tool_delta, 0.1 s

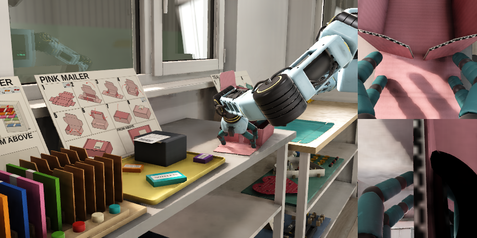R 285 310 1509, -71 63 31, -40 0 -92, 3, tips 19 -8 129, 19 12 128, -19 11 129, -19 -8 130. L 208 316 1267, 28 71 64, 92 0 -40, 89, tips 18 53 131, 19 -53 131, -19 -52 131, -19 53 131. Base. Camera 344, 0 19 98, 100 0 0

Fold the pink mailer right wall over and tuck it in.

R502501503500496500497t499511495i500490495m500483491r500518490 L497499505500500500501t500501500i500499500m500496499r500494501 B500500500
